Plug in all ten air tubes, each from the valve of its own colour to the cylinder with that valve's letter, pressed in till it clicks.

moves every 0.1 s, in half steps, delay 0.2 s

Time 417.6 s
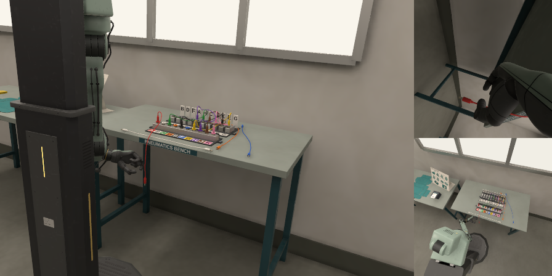C517 R423678652579537452554494584015t522532629i523580631m508552589r487548579e389618579

R520526484
R520526484
R519522485
R518514488501500502500t500501500i500499500
R518506488
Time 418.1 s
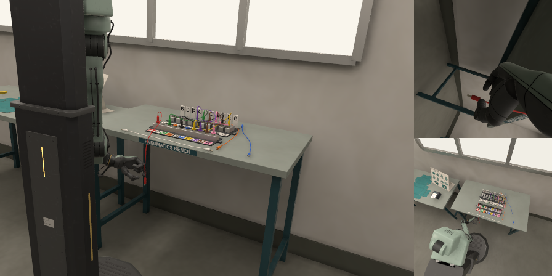C517 R429686647579538452554494584015t522532629i523580631m508552589r487548579e391618577

R518502488
R520502487
R519502489
R518502490
R512502492
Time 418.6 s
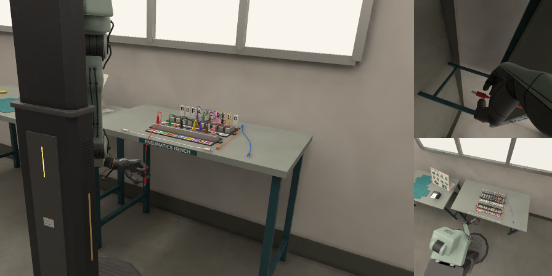C517 R434687644579539452554494584013t522533629i523579631m508552589r487548579e392619573

hold
hold
Rt500501500i500499500
Rt500502499i500498499
Rt501506498i501494498m500500497r500500498
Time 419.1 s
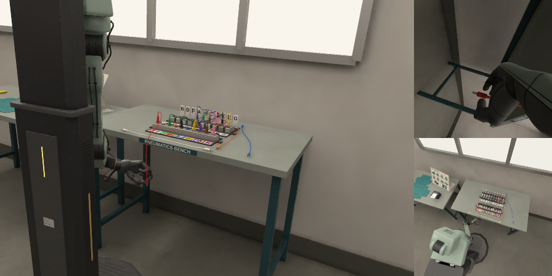C517 R436687643579539452554494584013t522533629i523579631m508552589r487548579e392619571

Rt500502500i500497500m500500501r500500501
Rt500503501i500496501m500500501r500500501
Ri500497501
Rt500502500i501495500
Rt500503500i501495500
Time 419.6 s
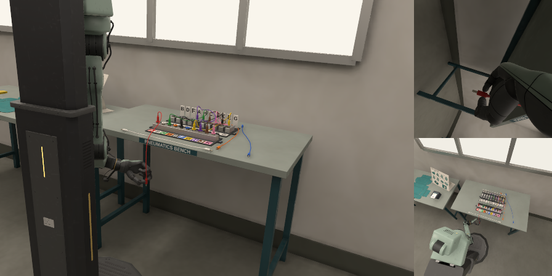C517 R436687643579539452554494584007t522537629i524574631m508552589r487548580e392619571

Rt500503500i501495500
Rt499503500i500495500
Rt500502498i500496498r500500499
Rt501510495i502490494m500500497r500500497
Rt502517491i503484490m500500496r500500496
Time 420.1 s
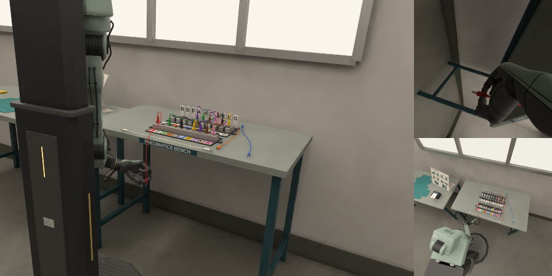C517 R436687643579539452554494584001t522540629i524568631m508552589r487548580e392619571

Rt502518491i503483490
Rm500500496r500500497
Rt503517492m500500496r500500497
Rm500500496r500500497
Rm500500496r500500497
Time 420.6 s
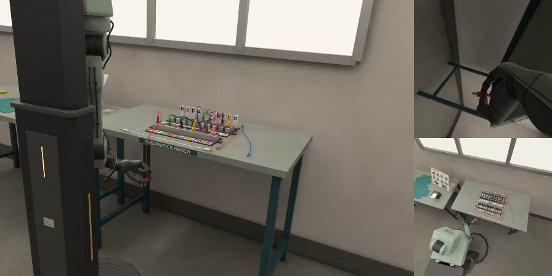C517 R436687643579539452554494584000t521542627i527566630m508552584r487549575e392619571

Ri502483490m500500496r500501497
hold
Rm500501497r500501497
R500498500
R493492490499500498500
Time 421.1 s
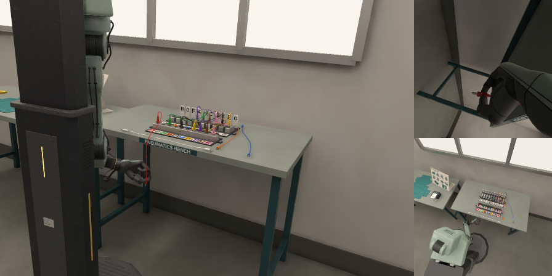C517 R436687643579539452554494584000t521542628i525567630m508553578r487550570e392619571

R482482474497502495500m500501499r500502498
R474468462496502493500
R471454457493500490500
R467436459493500486500
R468418466492502484500
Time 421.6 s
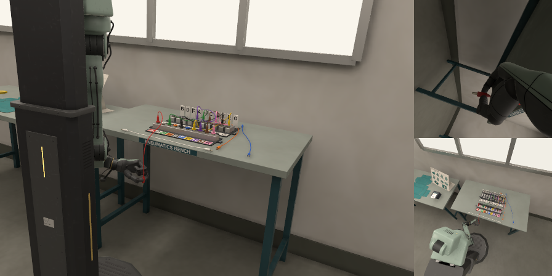C517 R431681636580535451554494584000t521542628i525567630m508554576r487552567e394618565

R469398480492502484500
R472382495493502483500
R479374505495502486500
R486370512498500487500
R491366516499500488500
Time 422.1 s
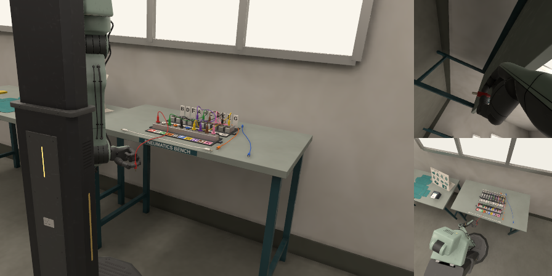C517 R423654631584520450553492585000t521542628i525567630m508554576r487552567e398618559

R494366516503500491500
R496366519504502492500
R497366524504502492500
R500368532505502494500
R501370540505502494500
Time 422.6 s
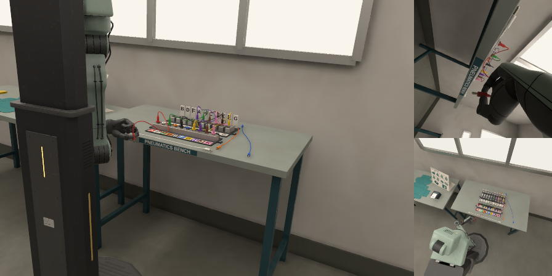C517 R421617635585516450552486584000t521542628i525567630m508554576r487552567e396618563

R503374547505502494500
R504374553505502494500
R509378559507500496500
R512380564507500496500
R517382571507500496500
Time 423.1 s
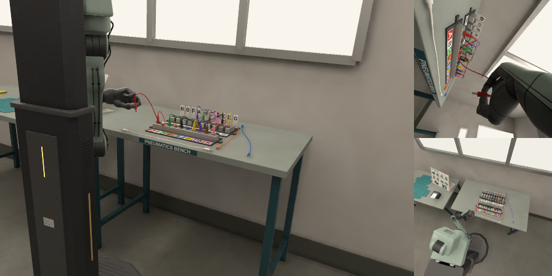C517 R422582647585517450553479582000t521542628i525567630m508554576r487552567e386617585

R522388575507498496500
R531394578505498497500
R541402581505498497500
R558416586
R575432589503496498500
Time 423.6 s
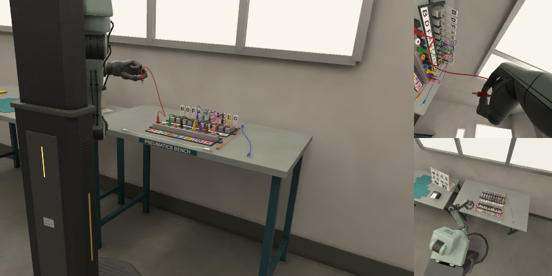C517 R428552668585519451553474581000t521542628i525567630m508554576r487552567e380606617

R590458586504496499500
R602486583503496501500
R609510578504494502500
R609530571504494502500
R605548566502494503500
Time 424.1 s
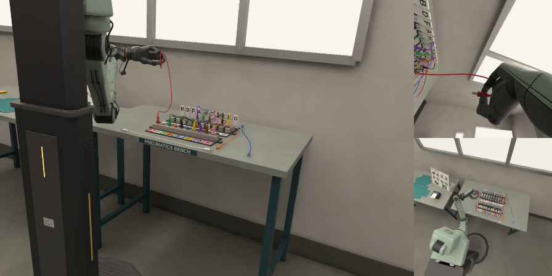C517 R451540691585520452552472580000t521542628i525567630m508554576r487552567e391595635

R602564561503494505500
R595578554503494505500
R590588548502494506500
R582598546503492508500
R572604545503492508500
